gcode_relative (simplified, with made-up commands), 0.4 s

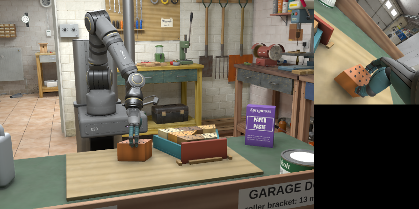R 467 77 919, 2 -1 -100, 94 -33 2, 44, tips 13 10 105, 18 66 105, 3 67 105. Base. Camera 1537 -127 1286, -94 25 -21, 26 97 -1

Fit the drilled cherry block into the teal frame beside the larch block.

G91 G1 X-0.1 Y0.5 Z11.6 A0.0 B0.0 C0.0 S28.6
M100 (thumb) -0.1 2.2 -1.0
M100 (index) -0.8 -2.5 -0.1
M100 (middle) 0.9 -2.2 -0.5
